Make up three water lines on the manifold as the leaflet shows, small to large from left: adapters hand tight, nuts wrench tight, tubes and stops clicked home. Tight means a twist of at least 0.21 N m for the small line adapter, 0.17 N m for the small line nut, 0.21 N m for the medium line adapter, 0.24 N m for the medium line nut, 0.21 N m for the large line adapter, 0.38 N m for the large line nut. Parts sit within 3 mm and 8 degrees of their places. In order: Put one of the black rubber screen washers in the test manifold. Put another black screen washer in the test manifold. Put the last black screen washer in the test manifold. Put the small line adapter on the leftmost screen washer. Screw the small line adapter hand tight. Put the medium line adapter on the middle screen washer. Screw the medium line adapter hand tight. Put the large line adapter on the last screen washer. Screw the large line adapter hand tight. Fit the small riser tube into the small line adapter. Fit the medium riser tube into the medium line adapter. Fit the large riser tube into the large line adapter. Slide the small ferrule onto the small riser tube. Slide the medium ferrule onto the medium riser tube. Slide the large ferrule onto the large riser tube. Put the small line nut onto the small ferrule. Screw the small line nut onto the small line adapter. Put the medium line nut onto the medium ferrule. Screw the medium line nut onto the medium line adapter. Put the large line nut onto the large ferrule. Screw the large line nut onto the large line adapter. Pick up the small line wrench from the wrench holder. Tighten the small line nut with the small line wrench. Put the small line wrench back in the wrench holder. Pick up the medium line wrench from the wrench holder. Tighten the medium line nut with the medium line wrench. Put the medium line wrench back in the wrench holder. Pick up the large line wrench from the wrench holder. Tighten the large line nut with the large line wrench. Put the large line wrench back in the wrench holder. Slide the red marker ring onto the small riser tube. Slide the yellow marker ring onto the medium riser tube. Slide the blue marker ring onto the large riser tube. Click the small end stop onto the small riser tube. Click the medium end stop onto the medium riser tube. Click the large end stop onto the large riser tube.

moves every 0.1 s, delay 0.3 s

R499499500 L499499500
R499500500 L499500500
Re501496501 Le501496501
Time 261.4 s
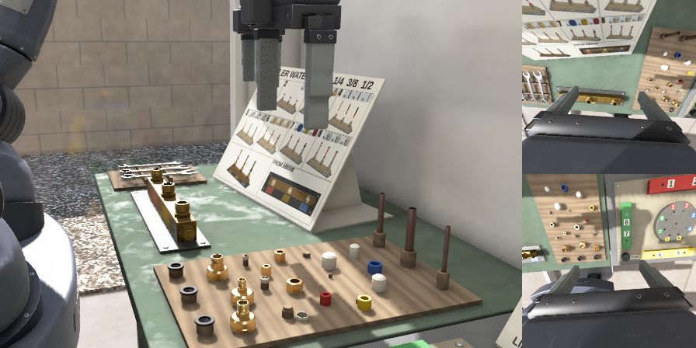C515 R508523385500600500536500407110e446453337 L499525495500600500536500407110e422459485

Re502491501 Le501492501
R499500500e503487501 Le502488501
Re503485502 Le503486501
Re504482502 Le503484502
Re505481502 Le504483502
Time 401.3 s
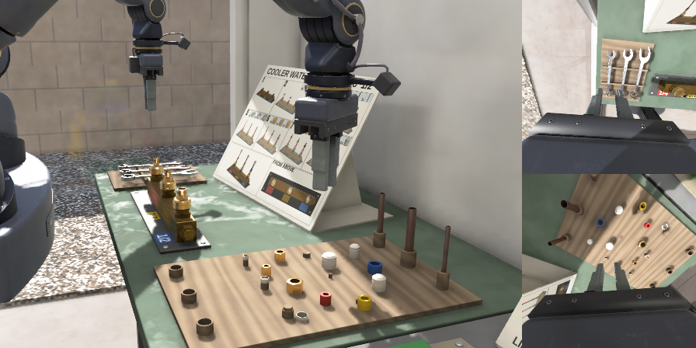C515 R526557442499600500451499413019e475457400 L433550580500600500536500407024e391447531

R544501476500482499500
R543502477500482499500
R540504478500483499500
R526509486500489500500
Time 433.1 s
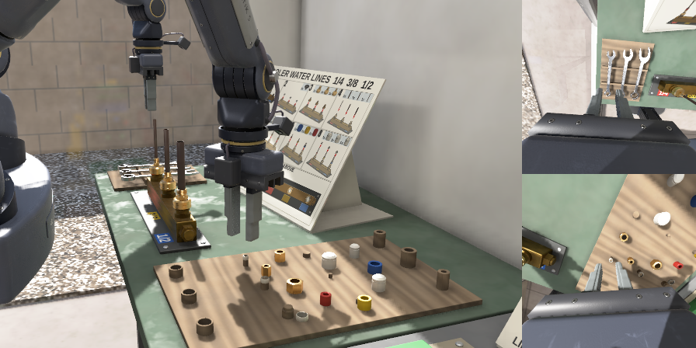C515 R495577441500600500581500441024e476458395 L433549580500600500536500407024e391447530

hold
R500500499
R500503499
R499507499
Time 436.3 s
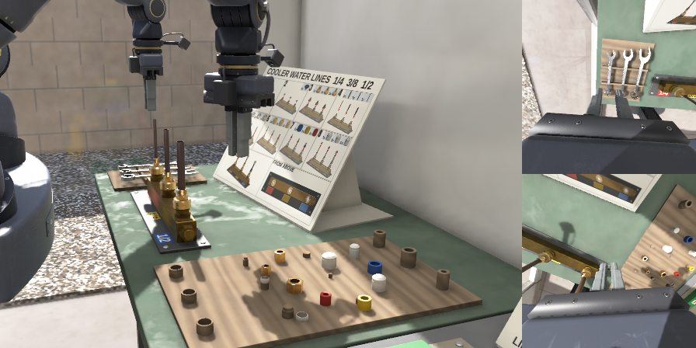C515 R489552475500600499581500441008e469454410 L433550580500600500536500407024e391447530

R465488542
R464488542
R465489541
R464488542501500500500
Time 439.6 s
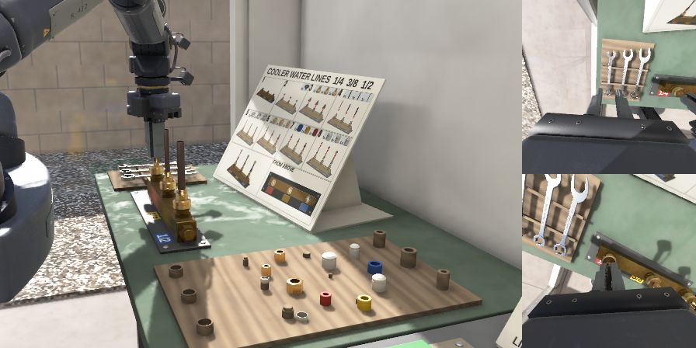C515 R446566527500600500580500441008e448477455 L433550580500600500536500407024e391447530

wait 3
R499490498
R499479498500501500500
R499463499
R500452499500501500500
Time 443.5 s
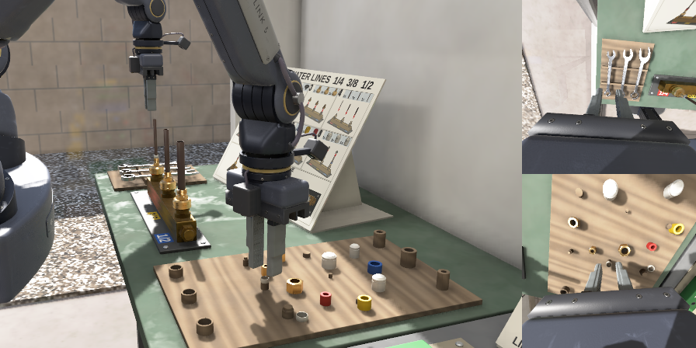C515 R503580422500600500569500428025e477458384 L433550580500600500536500407024e391447531

R499507499
R499509499
R499508500
R500504500
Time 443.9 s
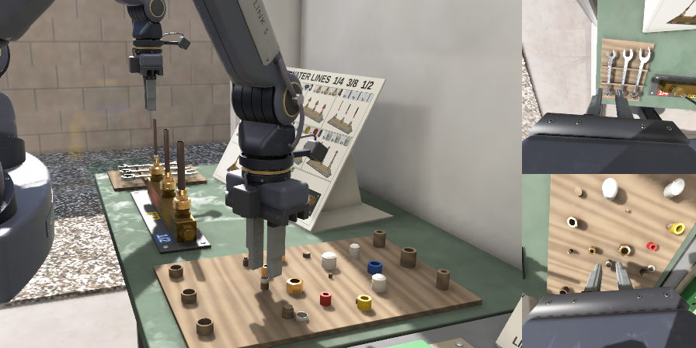C515 R503581422500600500569500428025e477458384 L433549580500600500536500407024e391447530

hold
R499500499
R499500499500500500483
hold
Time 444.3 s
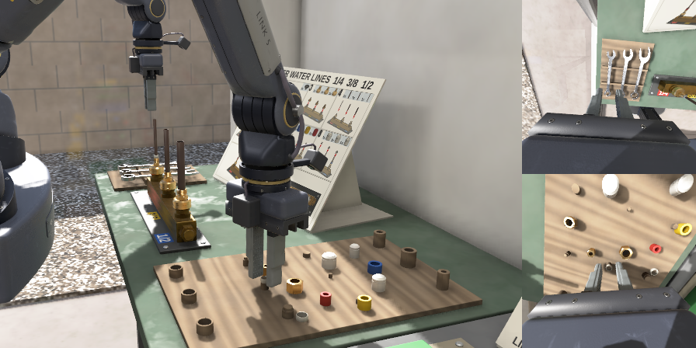C515 R503584422500600500569500428025e479460385 L433550580500600500536500407024e391447530

hold
hold
hold
hold
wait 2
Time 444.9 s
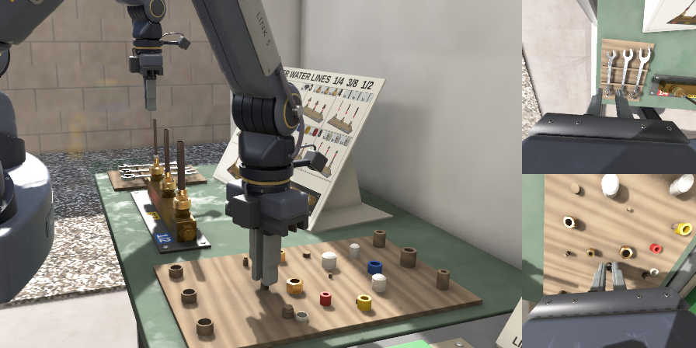C515 R503584422500600500569500428011e479460385 L433550580500600500536500407024e391447530

R500492501
R500483505
R501474518
R503470532
R505469541
R504469543
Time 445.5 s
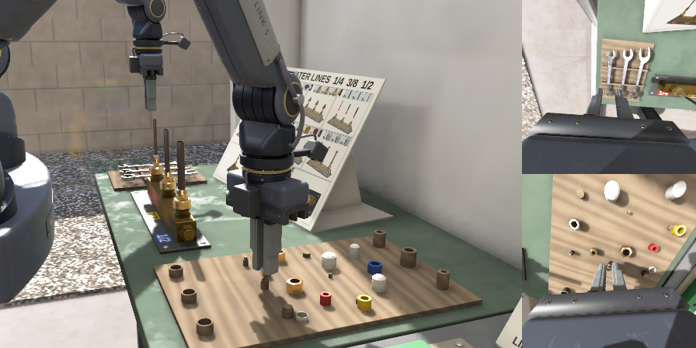C515 R503580424500600500569500428011e478459385 L433549580500600500536500407024e391447531

R499469545
R494470544
R487472544
R480474543
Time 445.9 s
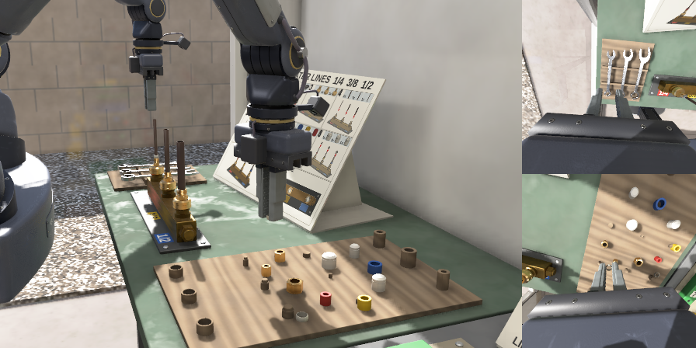C515 R504566442500600500569500428011e475455391 L433550580500600500536500407024e391447530

R472478540e491496520
R467481537e490496520
R464483535e488495521
R461483536e487495522
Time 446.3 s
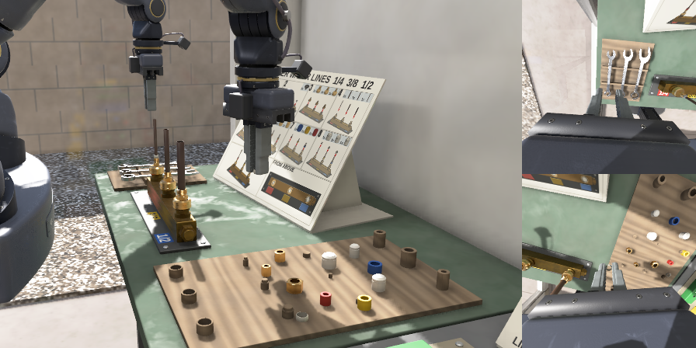C515 R498555461500600500569500428011e471453400 L433550580500600500536500407024e391447530

R460483535e487497522
R462483534
R461483534
R461483534
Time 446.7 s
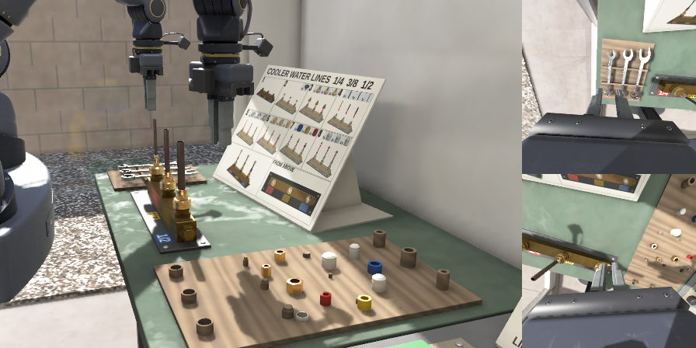C515 R482547476500600500569500428011e466451409 L433550580500600500536500407024e391447530

R461485534
R464488531
R476499521
R489508510
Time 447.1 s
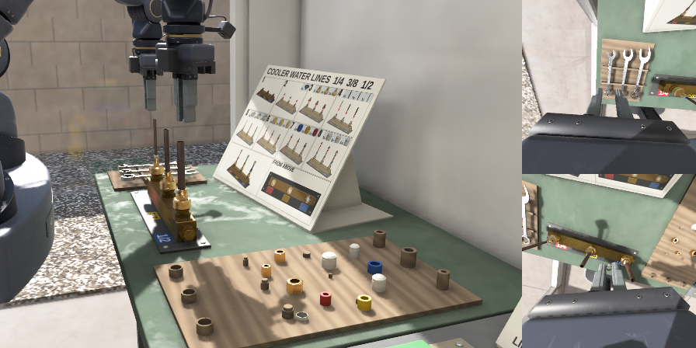C515 R465541491500600500569500428011e459450419 L433550580500600500536500407024e391447530

R497508502
hold
R499500498
hold
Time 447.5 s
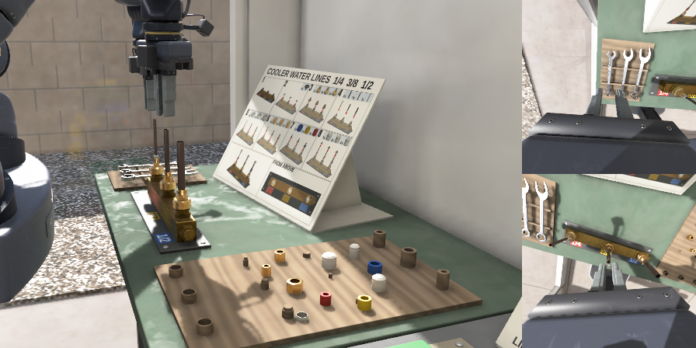C515 R457541499500600500569500428011e454451427 L433550580500600500536500407024e391447530

R499500499
R499504499
R499508499
R500510498
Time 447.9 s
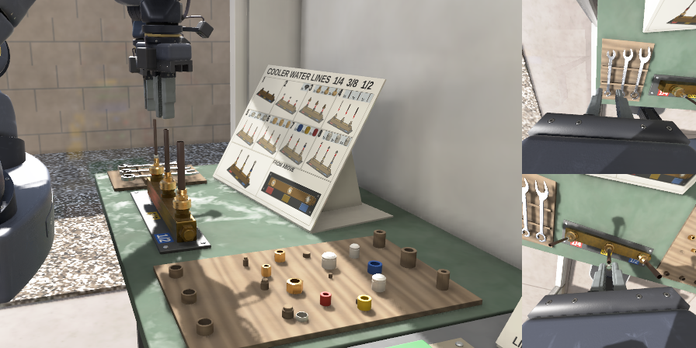C515 R456541499500600500569500428011e454452427 L433550580500600500536500407024e391447530

R500510498
R499508499
R499508499
R499514499
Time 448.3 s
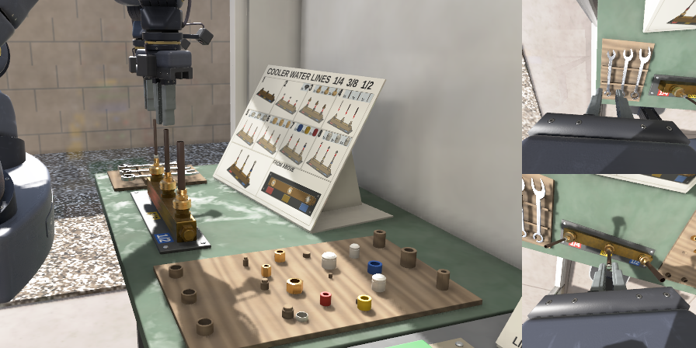C515 R456545499500600500569500428011e455453428 L433550580500600500536500407024e391447530

R500521499
R500527499
R499531498
R499529498
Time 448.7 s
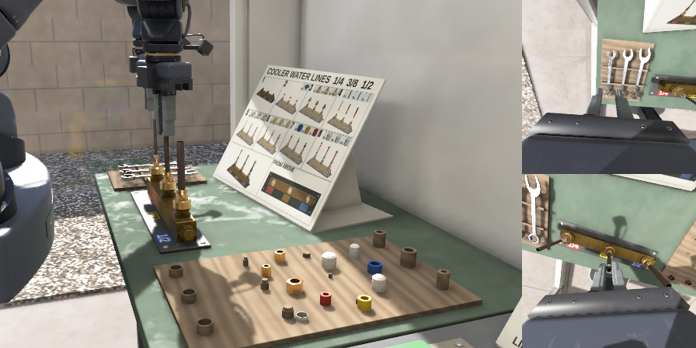C515 R456551499500600500569500428011e455454430 L433550580500600500536500407024e391447530

R499523499
R499516499
R499509499
hold
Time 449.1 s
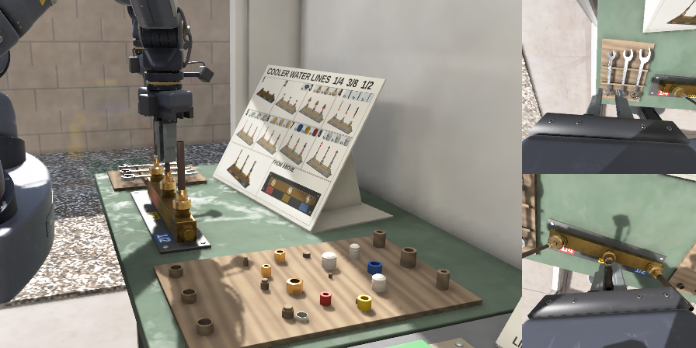C515 R456563499500600500569500428011e457459434 L433550580500600500536500407024e391447530

hold
R499500499500500500514
hold
hold
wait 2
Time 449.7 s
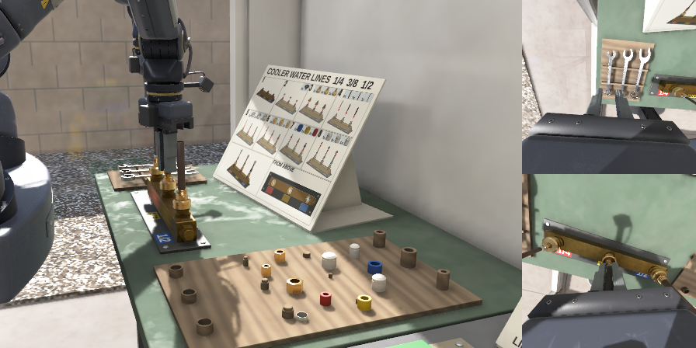C515 R456566499500600500569500428011e457461436 L433550580500600500536500407024e391447530

hold
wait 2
R500490499500502500500e502498496
R500480499500504500500
R500464498500507500500
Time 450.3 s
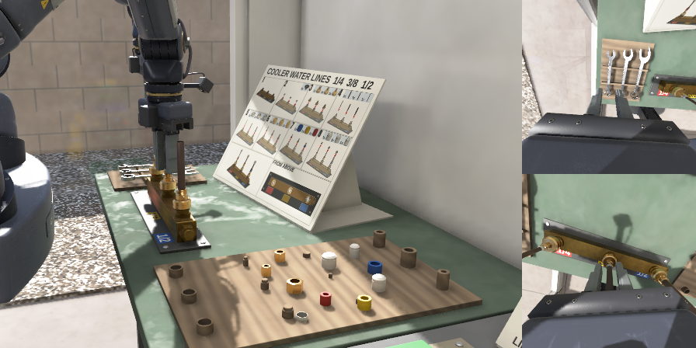C515 R456567499500600500569500428025e457461436 L433550580500600500536500407024e391447530

R500452498500509500500
R501444496500511500500
R504447491500513500503
R511458478500515500500
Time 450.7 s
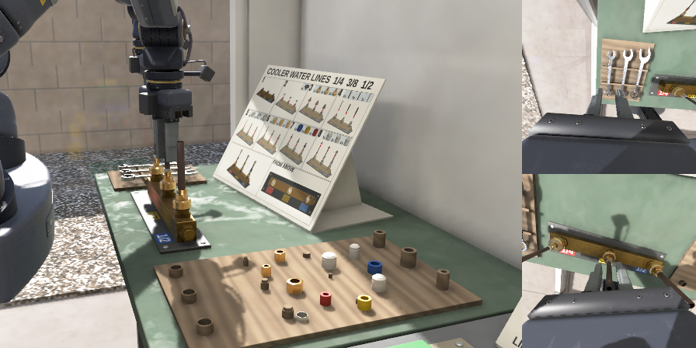C515 R457559499500600500565500424025e457457433 L433550580500600500536500407024e391447530

R519471465500517500500
R524491455500516500500
R526508453500513500500
R527519452499512500500
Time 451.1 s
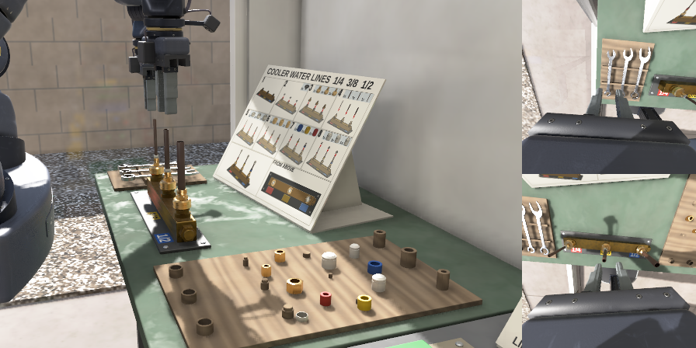C515 R459537495500600500550500413028e453448423 L432550580500600499536500407024e391447530

R525521454499511500500e510498475
R525522454500511500500
R526522453500511500500
R525522454500510500500
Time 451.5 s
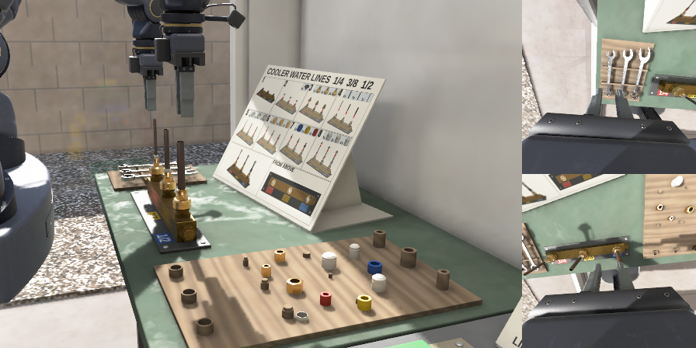C515 R470538476500600500530500405028e454443409 L433550580500600500536500407024e391447530

R525522455500510500500
R526522454500511499500
R525522454500511499500
R525521454500511500500
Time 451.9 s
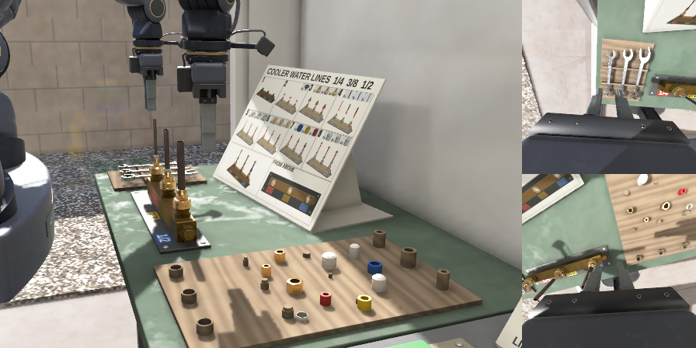C515 R482548457499600500514500401028e458443398 L433550580500600500536500407024e391447531

R526522453500511500500
R526522453500511500500
R525522454500510500500
R526522454500510499500
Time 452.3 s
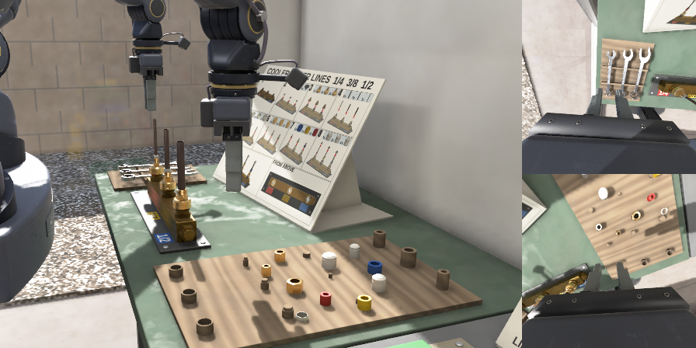C515 R493558438500600500498500400028e461444391 L433550580500600499536500407024e391447531

R525523454499511499500
R524523456499511500500
R522522461500509500500
R514522473500506500500
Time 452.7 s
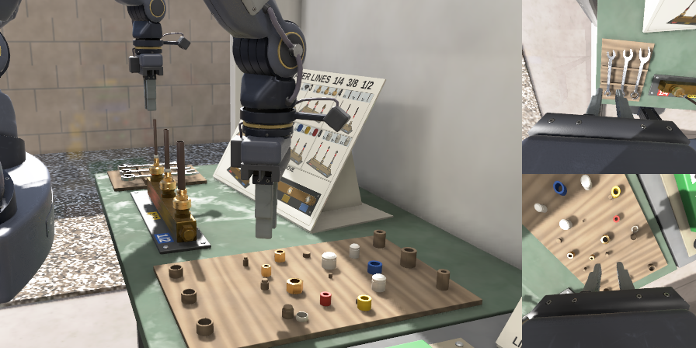C515 R505568418500600500482500402028e467448385 L433550580500600500536500407024e391447531

R506518488500503499500
R501510497
hold
hold
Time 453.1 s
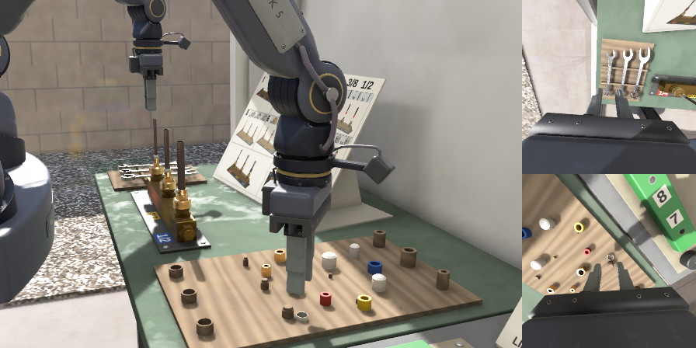C515 R514578402499600500470500405028e474455380 L433549580500600500536500407024e391447531

hold
hold
hold
hold
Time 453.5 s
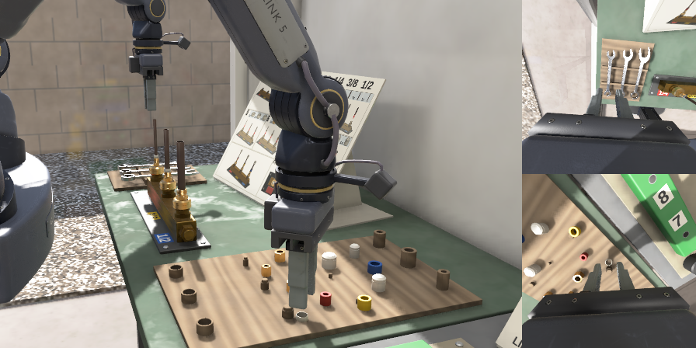C515 R514581402500600500469500405028e476457381 L433549580500600500536500407024e391447531

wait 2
R500502500
R500506500
R499511499
R499514499e509511499
R499511499e508510499
R500507499
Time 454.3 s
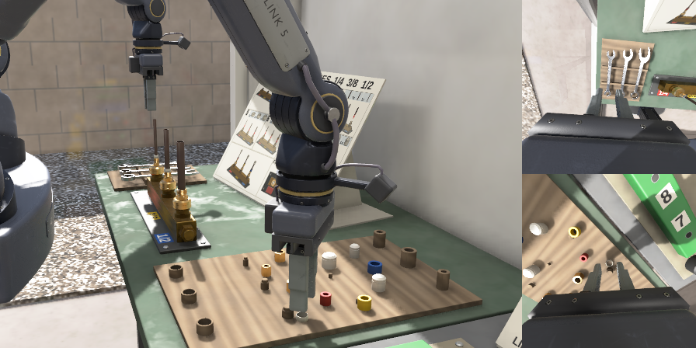C515 R514582402500600500469500405028e476457381 L433549580500600500536500407024e391447531

hold
R499501500
hold
R499500499500500500482
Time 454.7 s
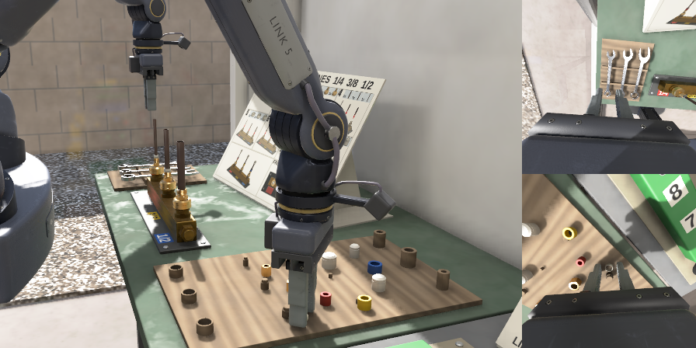C515 R514587402500600500469500405028e479461381 L433549580500600500536500407024e391447530

hold
hold
hold
hold
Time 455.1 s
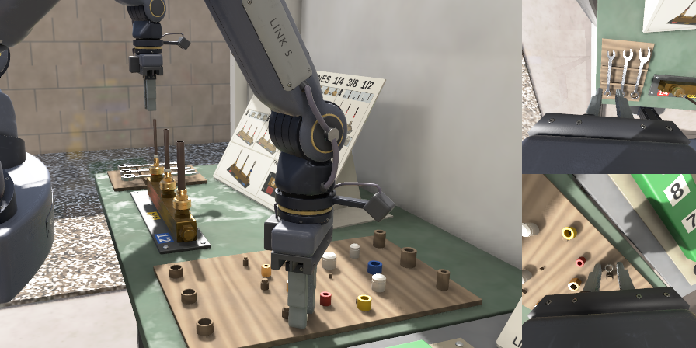C515 R514587402500600500469500405028e479461381 L433549580500600500536500407024e391447531

hold
R500499500500500500495
R500499500500500500504
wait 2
R499491500
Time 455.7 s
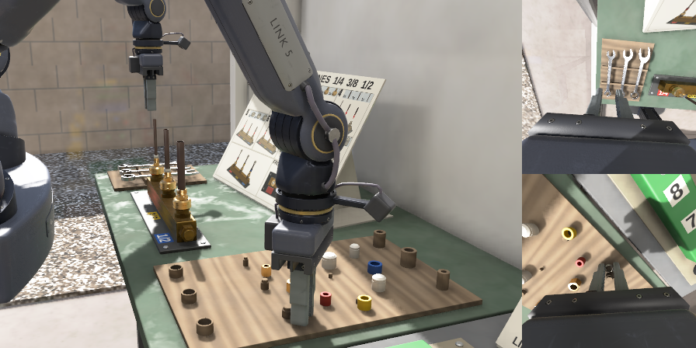C515 R514587402500600500469500405015e479461381 L433549580500600500536500407024e391447531

R497481501
R493468509500498500500
R487460518500495500500
R480462529500492500500
R474469537500491501500
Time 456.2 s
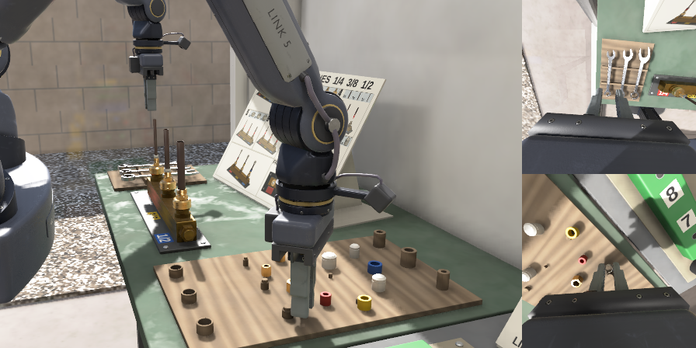C515 R514583402500600500469500405015e477459381 L433549580500600500536500407024e391447531

R472475540500490501500
R472476541500490500500
R471476542500490500500
R471476542500490501500
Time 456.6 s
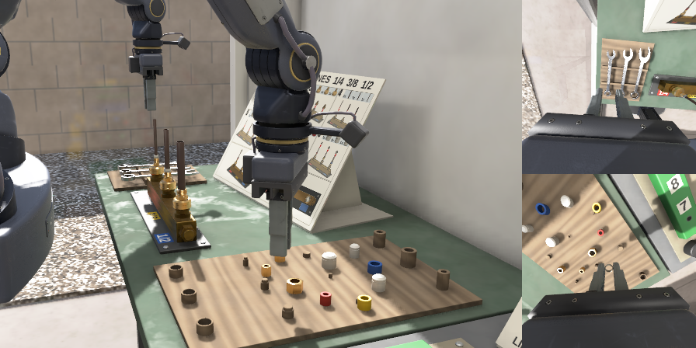C515 R506568414500600500479500402015e467448383 L432549580500600500536500407024e391447531

R471476542501489501500
R472476542501489500500
R471476542500490500500
R471476542500490500500
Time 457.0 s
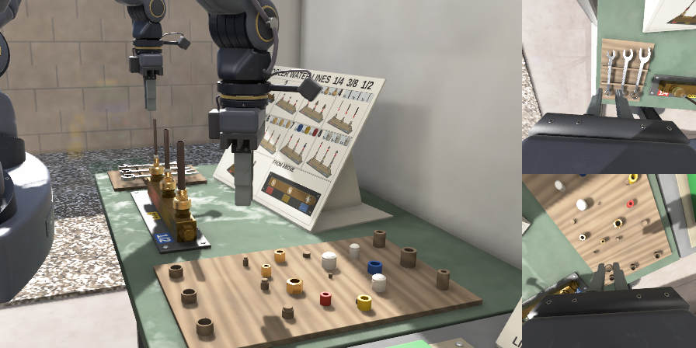C515 R494558432500600499494499400015e460443389 L433550580500600500536500407024e391447531

R472476541500489500500e495499514
R472477541500489501500
R472477540501490501500
R473480538501491500500
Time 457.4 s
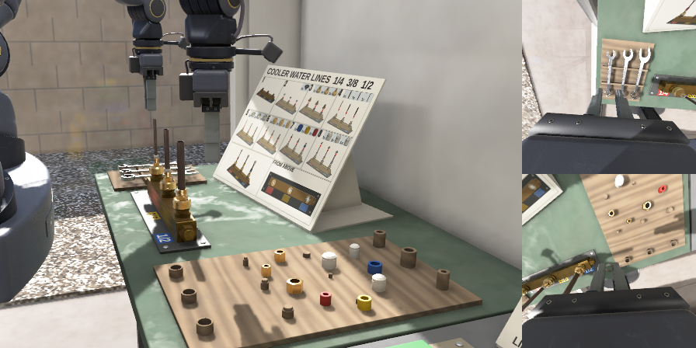C515 R482547450500600500509500400015e455440394 L433550580500600500536500407024e391447531

R482494526500494500500
R490506514500496500500
R497508504
hold
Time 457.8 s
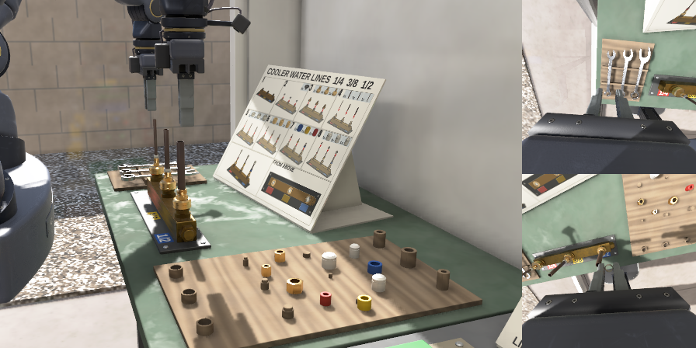C515 R470538468500600500524500403015e453440402 L433550580500600500536500407024e391447530

hold
hold
hold
hold
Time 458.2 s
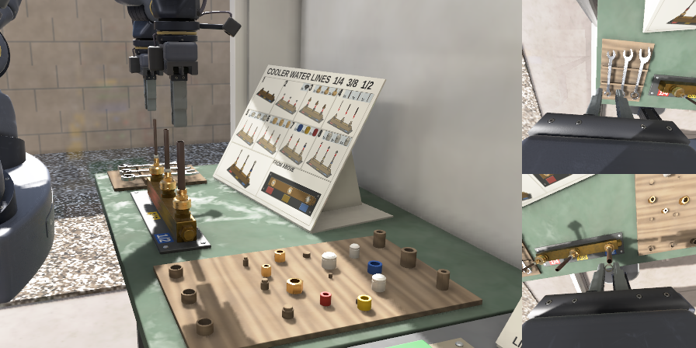C515 R467540472500600499528500404015e453442406 L433550580500600500536500407024e391447530

hold
R499500498
hold
R500499498
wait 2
R499505499
R499510498
R500512498
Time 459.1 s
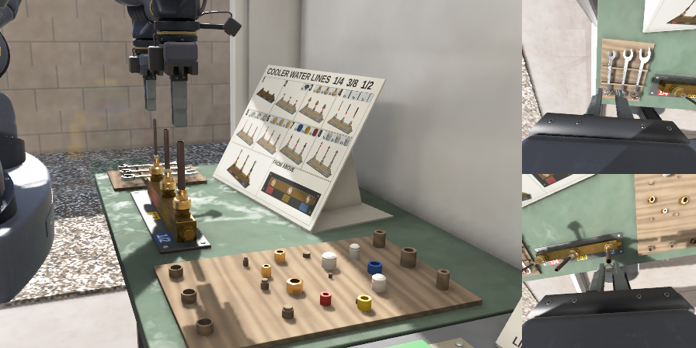C515 R467540471500600500528500404015e453442405 L433550580500600500536500407024e391447530

R500512499
R499511499
R499510499
R500512498
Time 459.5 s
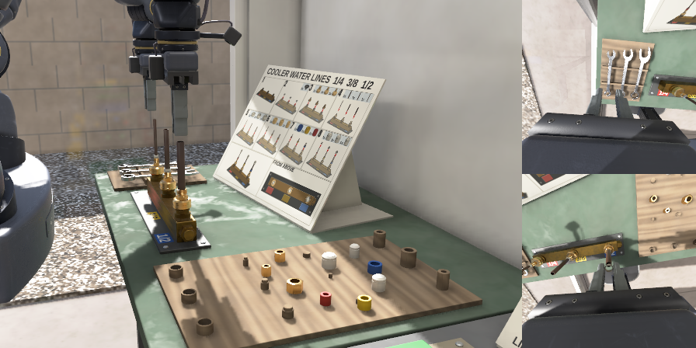C515 R468544471500600500528500404015e454442407 L433550580500600500536500407024e391447530

R500518498
R500526499
R500532499
R499530498
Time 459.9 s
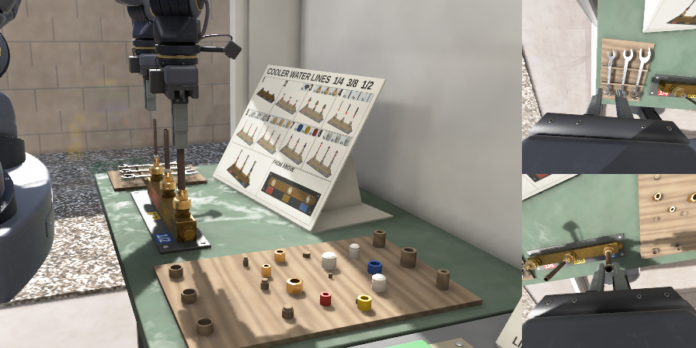C515 R467550471500600500528500404015e455444409 L433550580500600500536500407024e391447530

R499526498
R499517499
R500509499
R500503499
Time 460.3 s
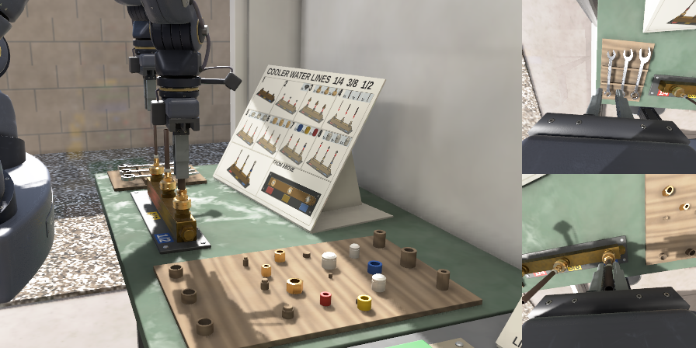C515 R467563471500600499528499404015e459448416 L433550580500600500536500407024e391447530

hold
hold
R499500498500500500515
R499500498500500500513
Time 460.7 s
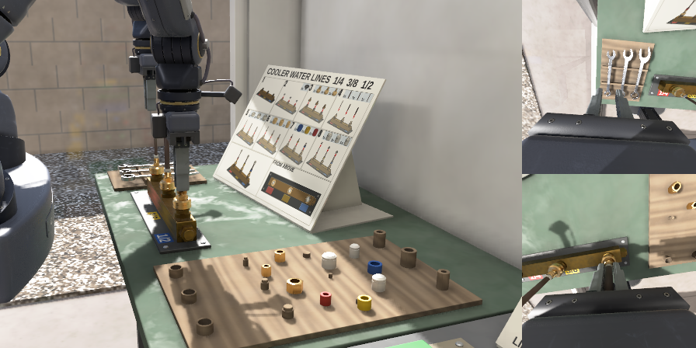C515 R468567471500600500528500404015e460450418 L433550580500600500536500407024e391447530

hold
R500499499
hold
hold
hold
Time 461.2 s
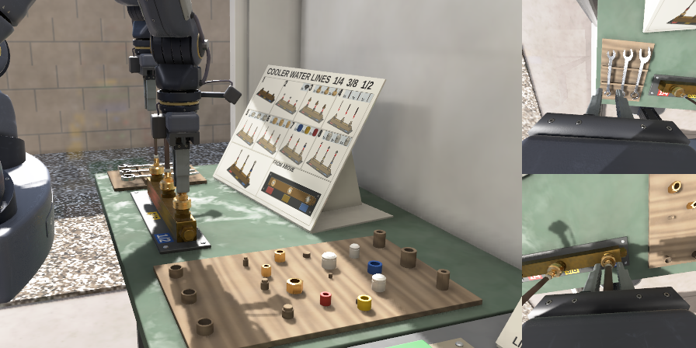C515 R468567471500600500528500404028e460450418 L433550580500600500536500407024e391447530

hold
R499492499501499500500
R499482499501497500500
R500468499500494500500
R500456499500492500500
R499448499500491500500
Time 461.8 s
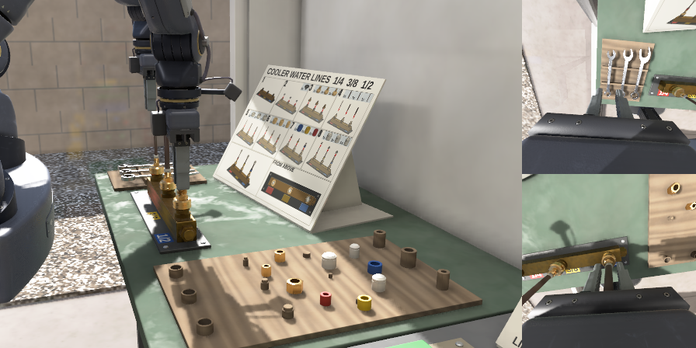C515 R467564471500600500529500404028e460450418 L433550580500600500536500407024e391447530

R501451497500490500500
R510471487500489500500
R520494477500488500500e509500479
R525515470499488500500e515506483
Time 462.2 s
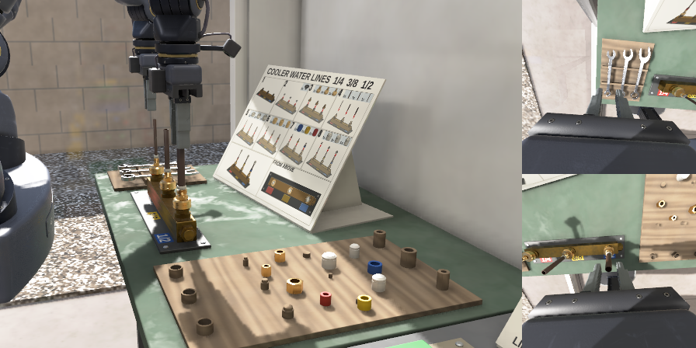C515 R467546471500600500540500408028e456444408 L433550580500600500536500407024e391447530

R527527468500490500500
R527532467500490500500
R528532467500490500500
R528532467500490500500
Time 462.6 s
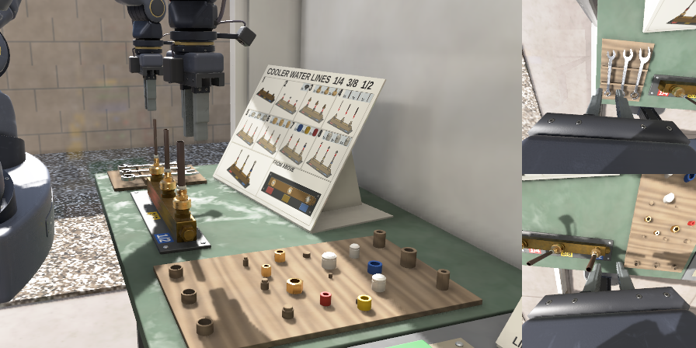C515 R476545462500600500555500416028e458443399 L433550580500600499536500407024e391447531

R527532467500491500500
R527532467500491499500
R527532468500491499500
R526532469500491500500
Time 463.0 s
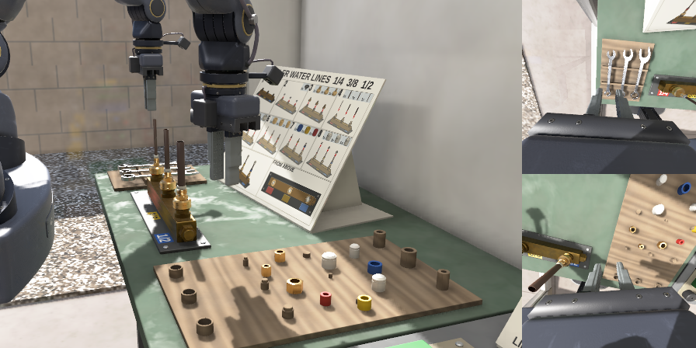C515 R489559448499600500567500426028e466448395 L433550580500600500536500407024e391447530

R523532472500492500500
R515526483500495499500
R506519493500498499500
R501509498
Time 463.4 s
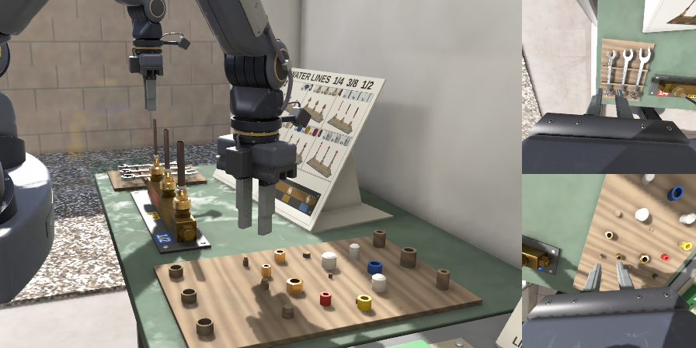C515 R500574435499600500576501435028e474455390 L433550580500600500536500407024e391447530

R500502498
hold
hold
R499504500
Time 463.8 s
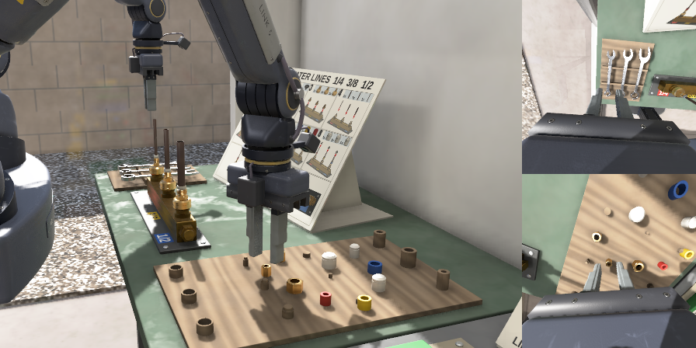C515 R503581432500600500578500438028e479460390 L433550580500600500536500407024e391447530

R499510500500499500500
R499512500
R499511499
R499506499
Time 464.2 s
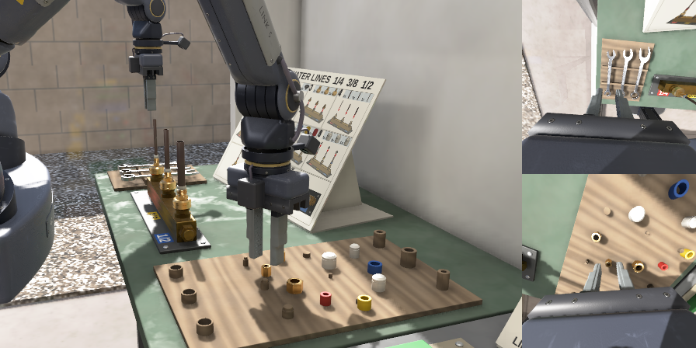C515 R503582432500600500578500438028e479461390 L433549580500600500536500407024e391447530

hold
hold
R500500499500500500481
hold
